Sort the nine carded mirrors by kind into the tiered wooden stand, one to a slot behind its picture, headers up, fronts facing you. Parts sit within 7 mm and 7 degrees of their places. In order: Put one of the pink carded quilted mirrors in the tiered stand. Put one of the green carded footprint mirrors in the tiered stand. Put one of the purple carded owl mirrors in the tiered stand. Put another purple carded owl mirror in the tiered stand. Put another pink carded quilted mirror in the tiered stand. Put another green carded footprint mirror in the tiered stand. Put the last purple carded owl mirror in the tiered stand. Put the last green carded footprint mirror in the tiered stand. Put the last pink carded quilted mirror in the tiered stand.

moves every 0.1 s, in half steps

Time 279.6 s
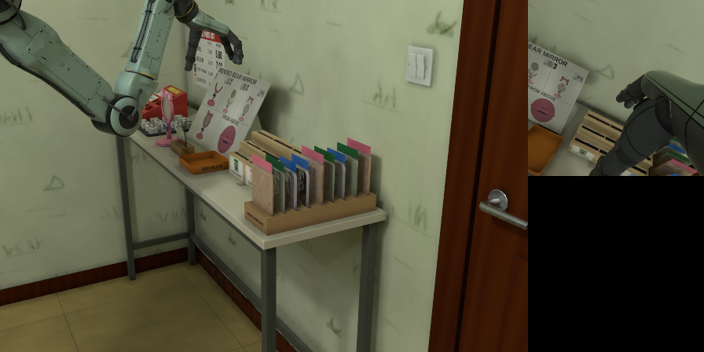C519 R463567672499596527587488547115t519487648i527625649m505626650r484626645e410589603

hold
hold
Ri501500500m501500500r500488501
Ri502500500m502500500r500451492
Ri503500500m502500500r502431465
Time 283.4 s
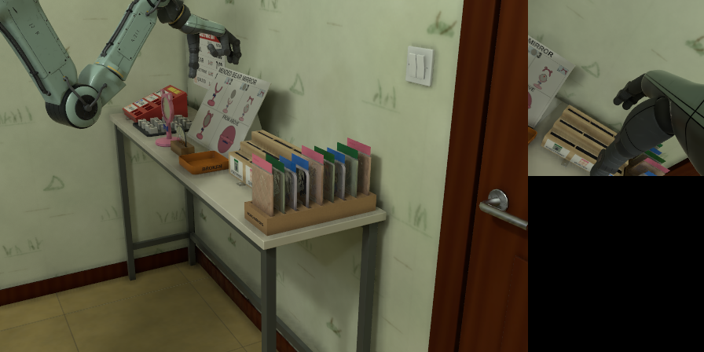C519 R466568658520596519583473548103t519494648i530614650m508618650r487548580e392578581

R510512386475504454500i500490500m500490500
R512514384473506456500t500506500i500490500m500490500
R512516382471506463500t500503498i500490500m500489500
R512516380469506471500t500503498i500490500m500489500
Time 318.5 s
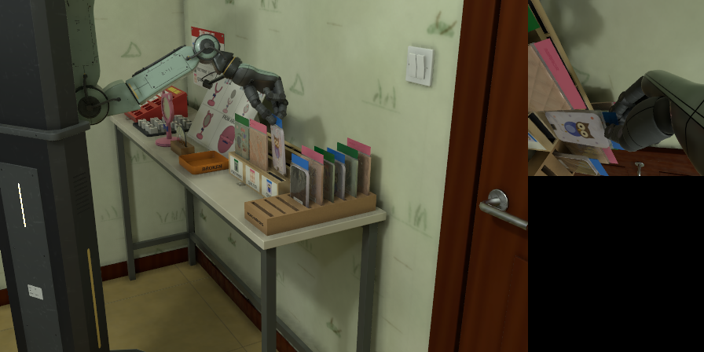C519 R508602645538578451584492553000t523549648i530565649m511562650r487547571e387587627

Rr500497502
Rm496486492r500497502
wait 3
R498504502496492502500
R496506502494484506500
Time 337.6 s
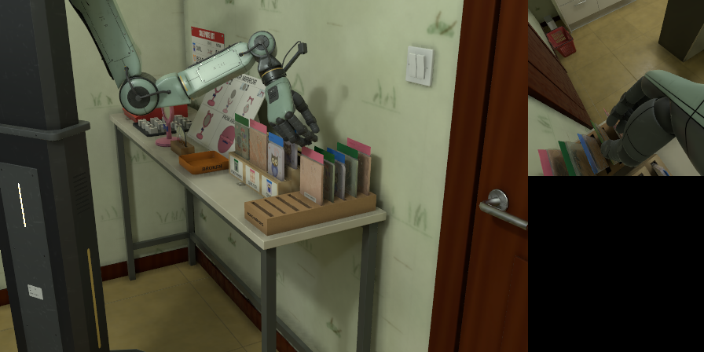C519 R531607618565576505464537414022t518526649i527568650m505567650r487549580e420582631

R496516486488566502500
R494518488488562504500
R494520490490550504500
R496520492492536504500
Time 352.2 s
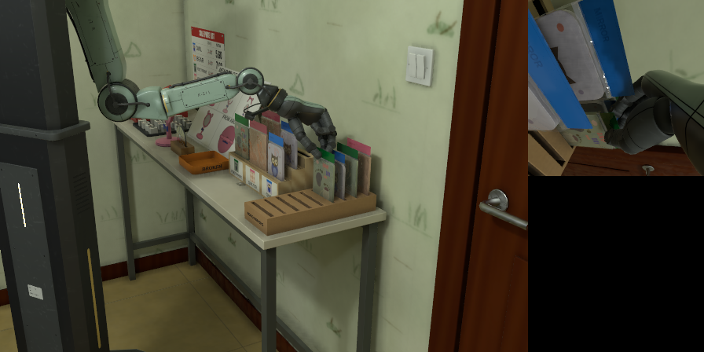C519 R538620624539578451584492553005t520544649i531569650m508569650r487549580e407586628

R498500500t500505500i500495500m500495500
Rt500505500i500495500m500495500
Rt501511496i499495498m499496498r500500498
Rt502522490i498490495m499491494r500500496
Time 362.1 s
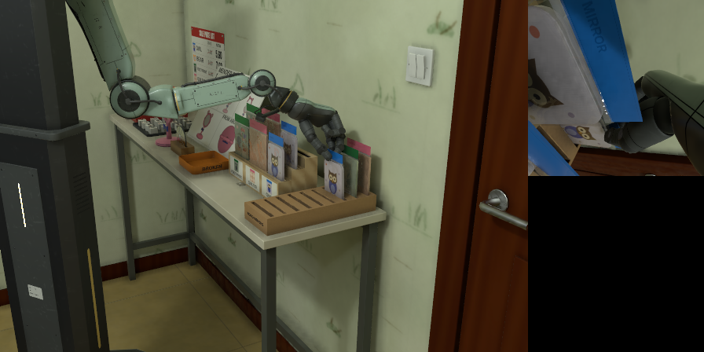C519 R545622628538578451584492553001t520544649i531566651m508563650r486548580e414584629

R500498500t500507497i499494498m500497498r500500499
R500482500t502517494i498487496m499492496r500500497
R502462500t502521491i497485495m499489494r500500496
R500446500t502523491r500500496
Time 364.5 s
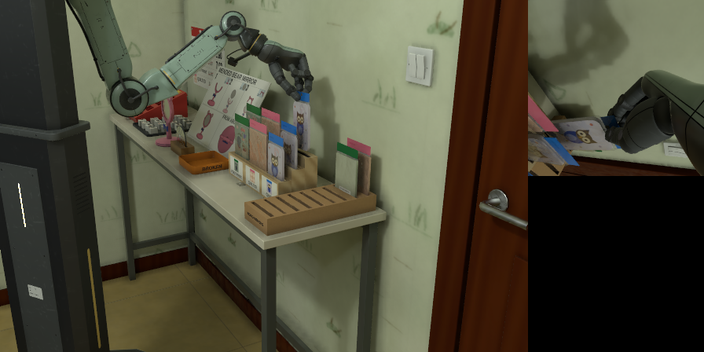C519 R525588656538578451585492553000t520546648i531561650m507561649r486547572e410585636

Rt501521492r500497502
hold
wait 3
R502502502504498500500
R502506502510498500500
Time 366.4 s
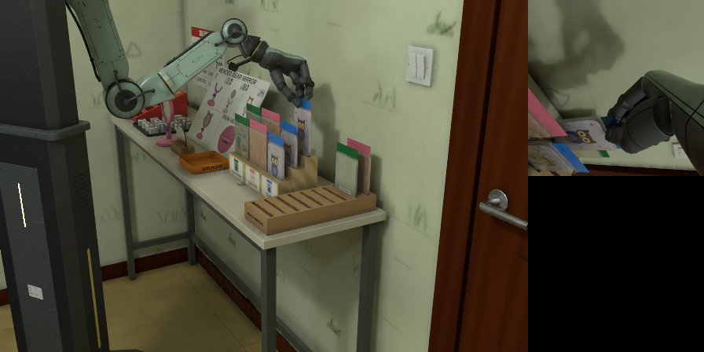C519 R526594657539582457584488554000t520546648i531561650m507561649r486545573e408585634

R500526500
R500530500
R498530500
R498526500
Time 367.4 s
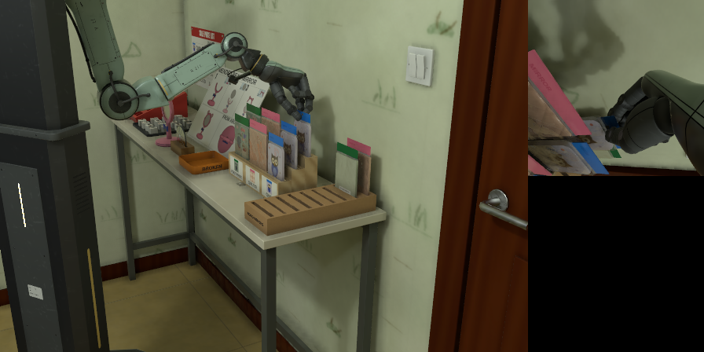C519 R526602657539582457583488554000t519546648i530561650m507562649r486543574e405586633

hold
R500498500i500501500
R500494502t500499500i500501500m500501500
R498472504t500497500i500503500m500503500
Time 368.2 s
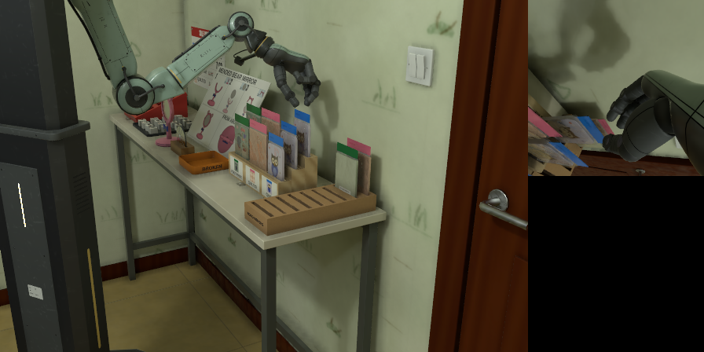C519 R528591655525583451591497542024t519533649i531577650m507577649r486547578e414583637

R541492461493552532500t500499500
R543500455501558534500
R541502451509562534500r500500501
R537504449517562532500
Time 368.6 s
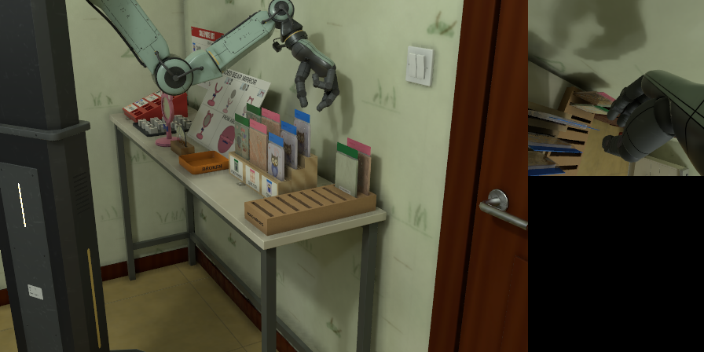C519 R535592645481586452598522500026t519533649i531578650m508579649r486548579e439572644

R533508451522562528500
R529514455526562522500
R527518460530562515500
R521520464534562507500
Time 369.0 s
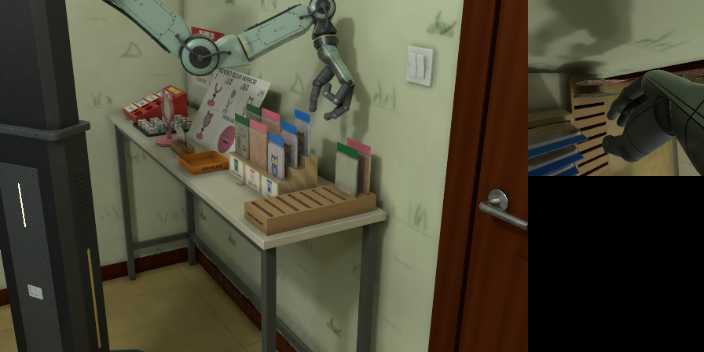C519 R540596637452587488583541462026t519533649i531579650m508579649r486548580e458558640

R517522466534564503500
R515522468532566499500
R516520472530566495500
R516520478526566494500
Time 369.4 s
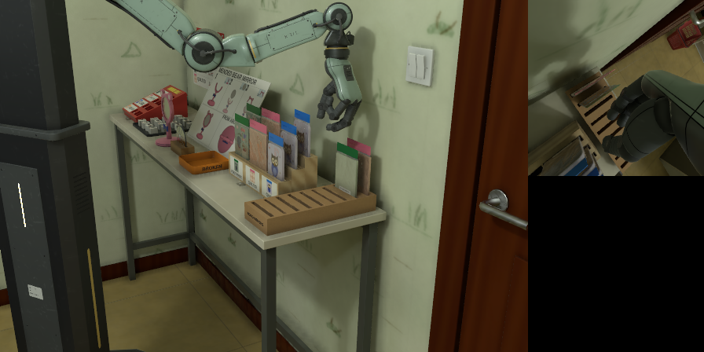C519 R544600632458584533558553438026t519533649i531578650m508579649r486548580e463554629

R516518482522568492500
R516516484516570490500
R514514488512570490500
R514512490508572492500
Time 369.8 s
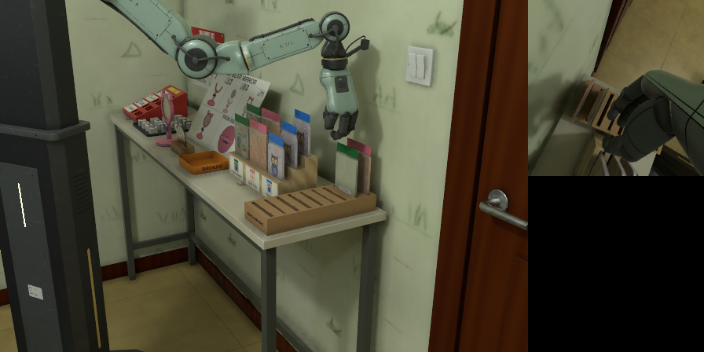C519 R548604630488581558523559422026t519533649i531578650m508579649r486548580e460557624

R516512492504572490500
R516512496498570490500
R514510498492570492500
R512510498486572492500
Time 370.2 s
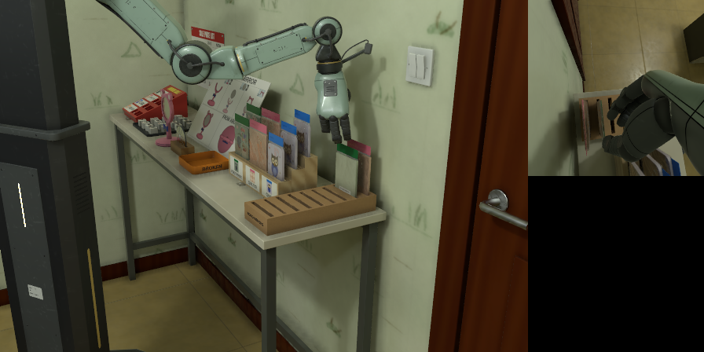C519 R553606628525582551483556419026t519533649i531579650m508579649r486548580e456561626

R510510498482570492500
R506510500476568492500
R502510502472568494500
R498512504470564497500
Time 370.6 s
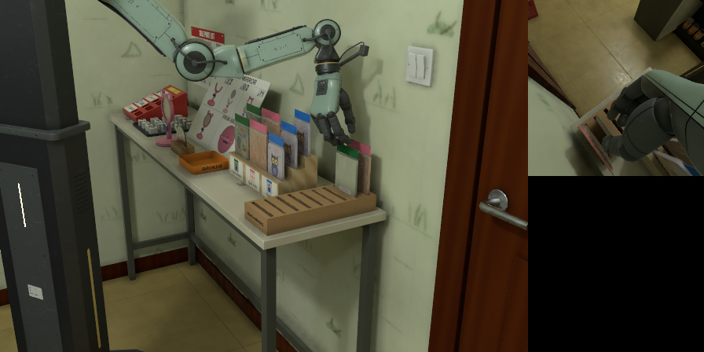C519 R555609627548586516445544429026t519533649i531579650m508579649r486548580e457561633

R494512502468560497500
R492514502472548498500
R494516502480534500500
R496510500490518500500
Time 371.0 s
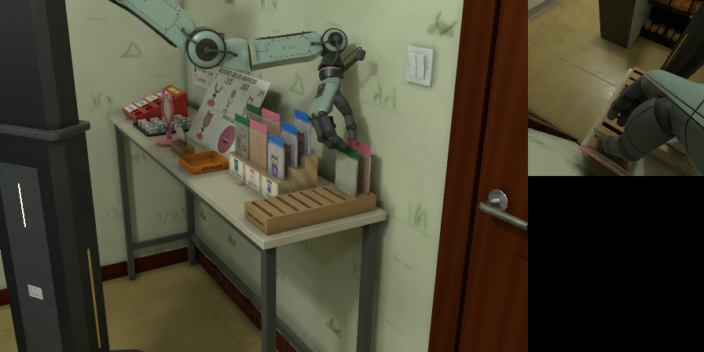C519 R554612626549586485425532443026t519533649i531579650m508579649r486548580e463554640

R498502498496506500500
hold
R498500500
hold
hold
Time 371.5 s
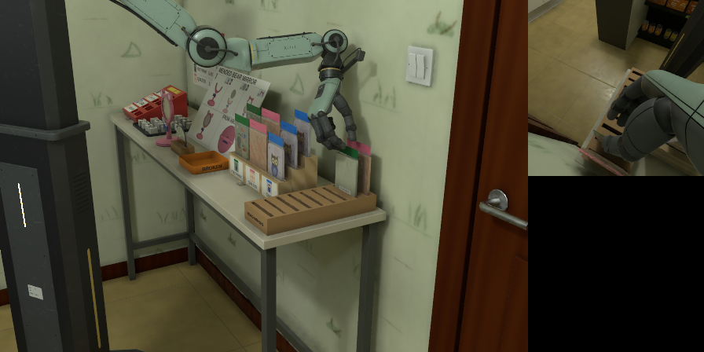C519 R554612626549586483424532443026t519533649i531579650m508579649r486548580e463553641

Rt499492500i497494500m497492499
Ri497487496m498488495
Ri498487496m499488494
Ri499488495m500488494
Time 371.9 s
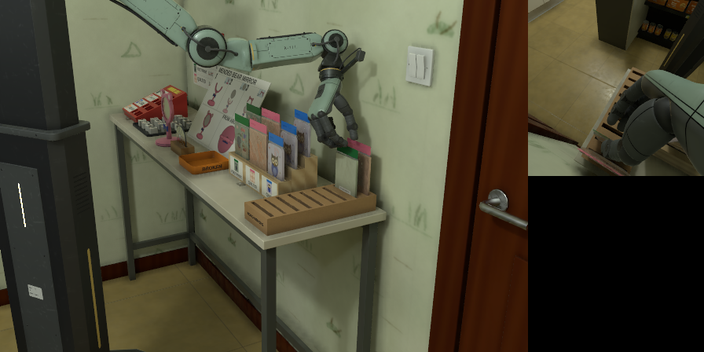C519 R554612626549586483424532443021t518526649i528567647m506567645r486548580e463553641

Ri499488495m500489494
Ri499488494m501490494
Ri499491495m501492495
Ri500495497
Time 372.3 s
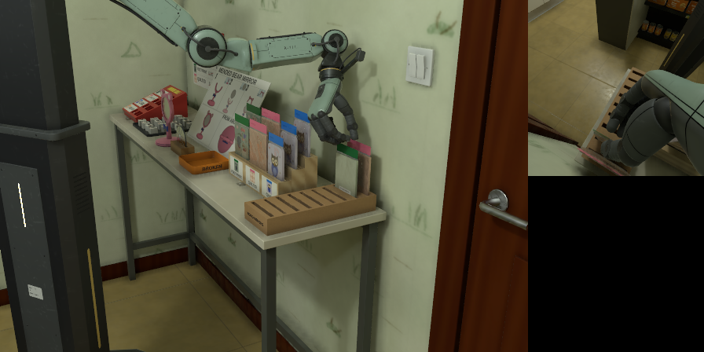C519 R554612626549586483424532443008t518526649i526552640m506554638r486548580e463553641

hold
hold
hold
R502518498
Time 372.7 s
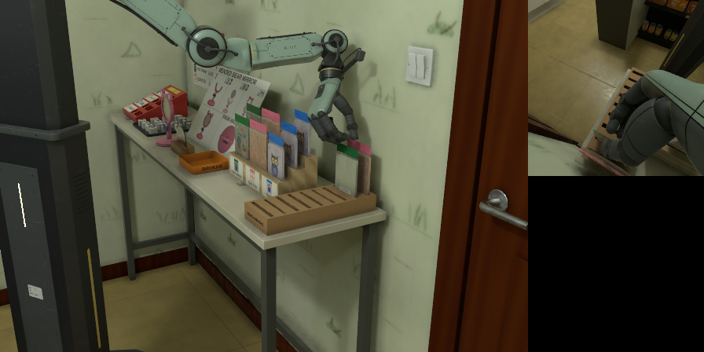C519 R554613626549586483424532443006t518526649i527550639m506552636r486548580e463553641

R504538496
R504542496
R504534498
R506520502
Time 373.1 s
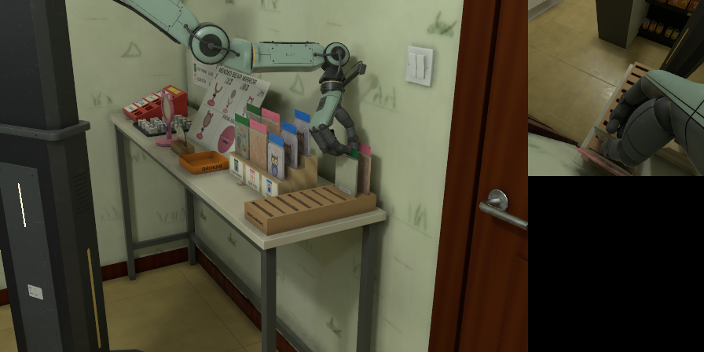C519 R555621625548586483424532443006t518526649i527550639m506552636r486548580e465551641

R506508504
R504502504
hold
hold
hold
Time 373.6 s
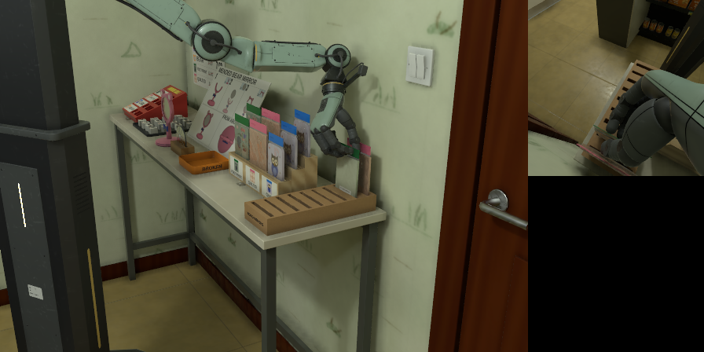C519 R556622625549586483424532443006t518526649i527550639m506552636r486548580e466549641

Rt500510502
Rt502516500
Rt502519498
Rt504523495
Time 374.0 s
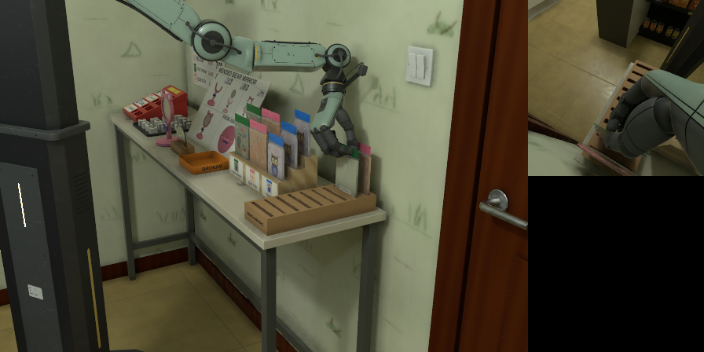C519 R556621625549586483424532443000t519537650i527552639m506553637r486548580e466549641

Rt504526492
Rt504528491i499496498m500498499
Rt504527490i499493496m500495497
Ri500491495m500492495
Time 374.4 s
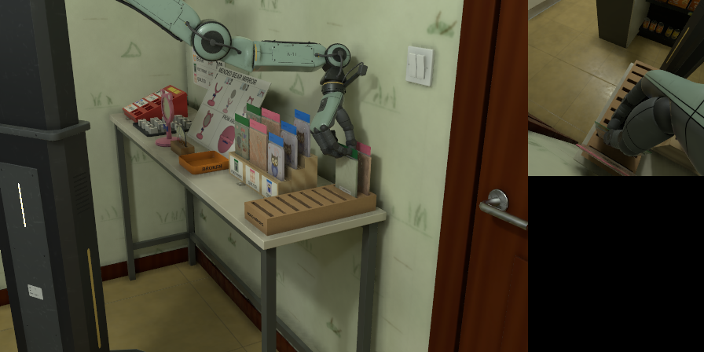C519 R556621625548586483424532443000t520541649i525554640m507556638r486548580e466549641

hold
hold
R498486498
R494468496
R492452494
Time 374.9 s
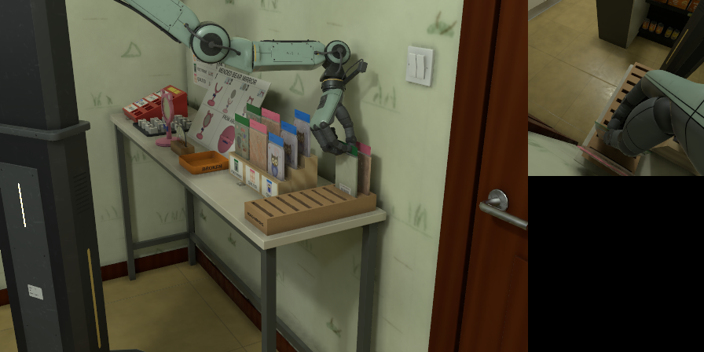C519 R555618625548586483424532443000t520541649i525554640m507555638r486548580e465551641

R490442494500498500500
R492430496496484500500
R494424496490470502500
R494422500486456504500
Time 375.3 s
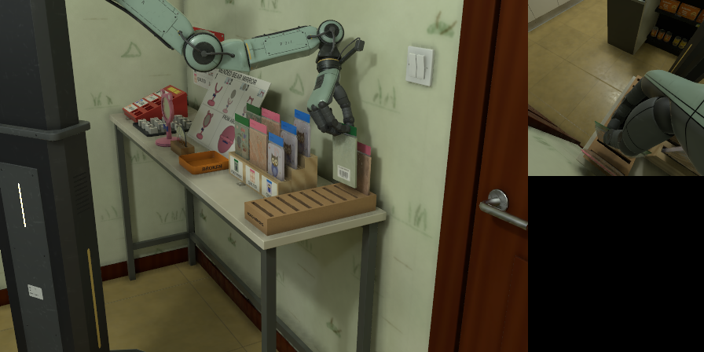C519 R554603624550586487431530434000t520541649i525554640m507555638r486548580e460557640

R492422502486448504500
R490418510486444504500
R492412520488440504500
R495414534490436502500
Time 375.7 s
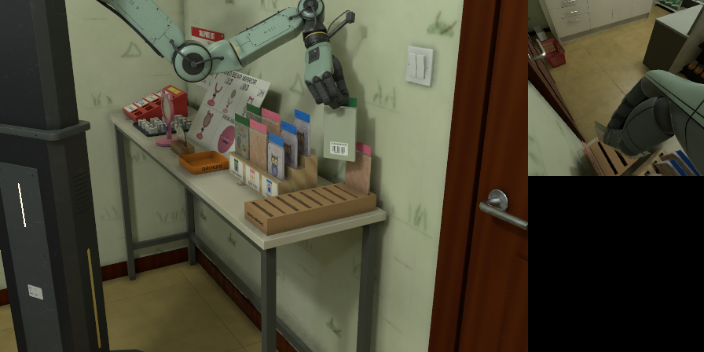C519 R552585627550587500464521409000t520541649i525554640m507555638r486548580e453563641

R497422552494432500500
R499440568498428500500
R501462582504428500500
R498482592506428500500
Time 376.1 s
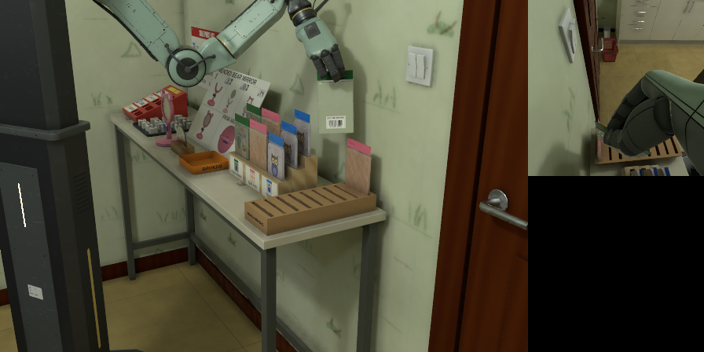C519 R551572642543587524515519403000t520541649i525554640m507555638r486548580e449566641

R490496598506428500500
R478504598506428502500
R466512597504428504500
R456516593502428504500
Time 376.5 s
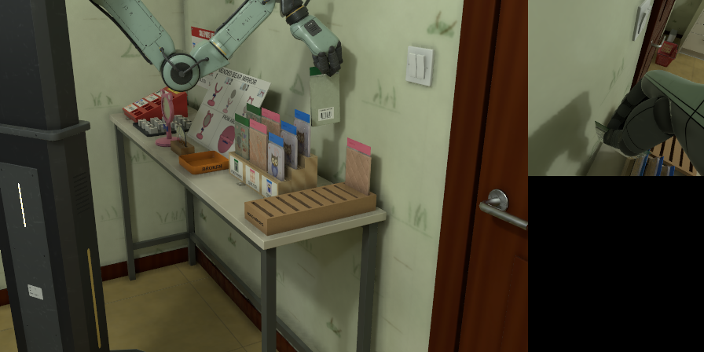C519 R546573664522587545563523425000t520541649i525554640m507555638r486548580e444569642

R448522587500428504500
R443524581500428502500
R439524577500428502500
R433526571500428504500
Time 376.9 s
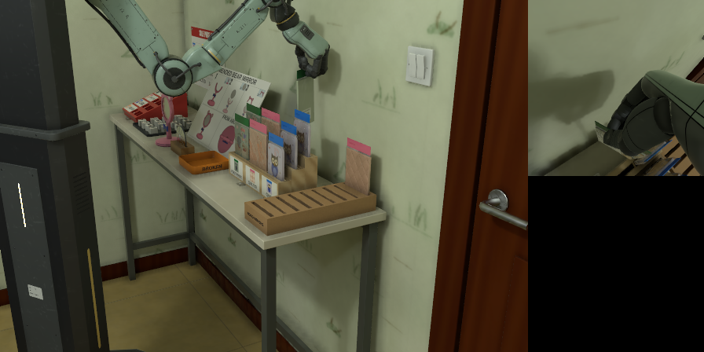C519 R532577682494588547592523468000t520541649i525554640m507555638r486548580e439573642

R429526567500428502500
R427528565500428502500
R425528563500428502500
R427526559500432502500
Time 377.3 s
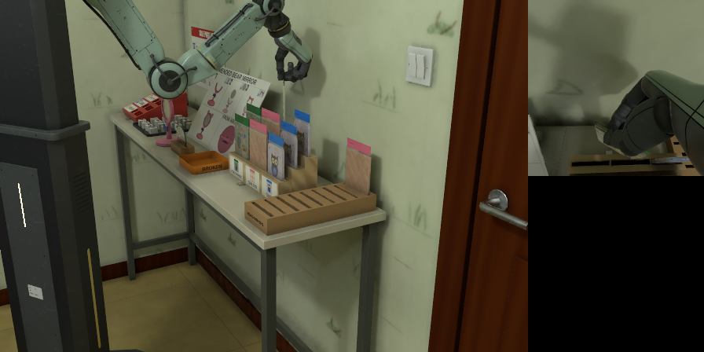C519 R515583696470588536595524520000t520541649i525554640m507555638r486548580e436574643

R435524551500440502500
R449520539502454502500
R466512525502470500500
R480506512502484500500
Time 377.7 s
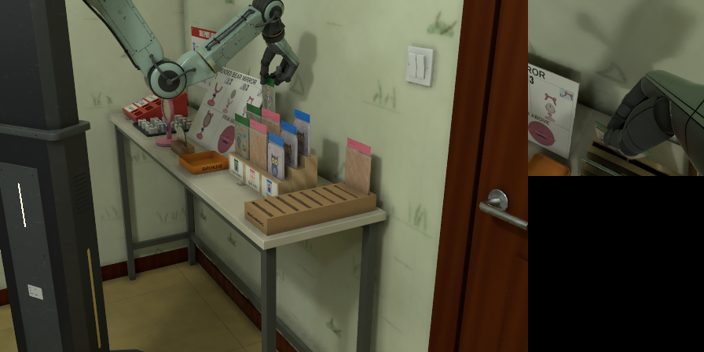C519 R504587705460589523582524552000t520541649i525554640m507555638r486548580e434575645

R490502506500492502500
R496502504500496502500
hold
R500500500
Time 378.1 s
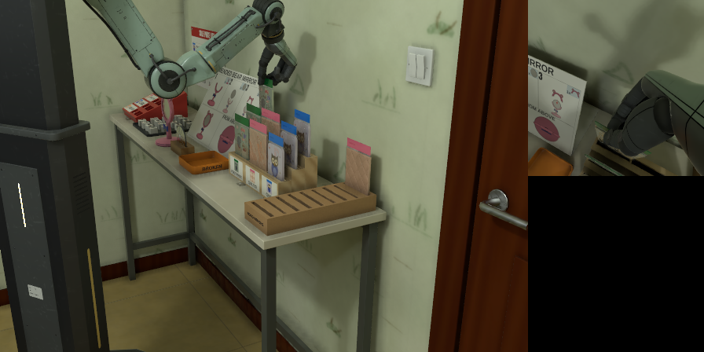C519 R502588706458588522580524555000t520541649i525554640m507555638r486548580e434574645

hold
hold
R498502500500496502500
R498506500498492504500
R500506500
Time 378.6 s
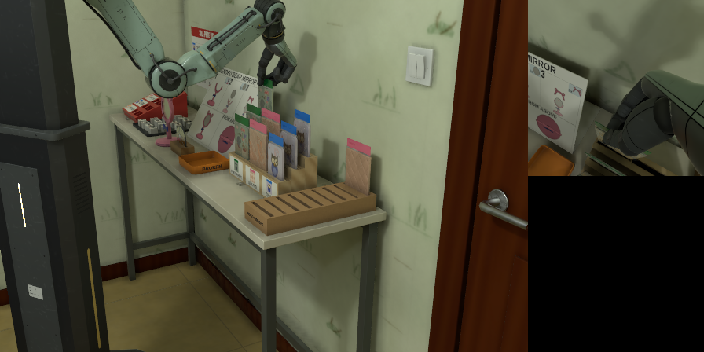C519 R502588705456588520578525557000t520541649i525554640m507555638r486548580e435574645

R500504500500496500500
R500502500500498500500
R500502500
R500504500
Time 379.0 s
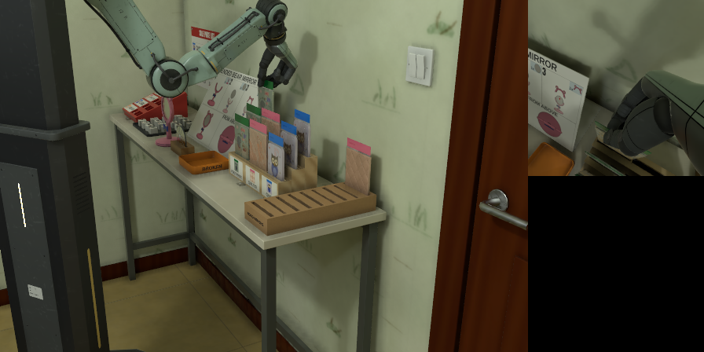C519 R502589705456588519577526558000t520541649i525554640m507555638r486548580e436574645

R500508500
R500510500
R498512500
R498518500
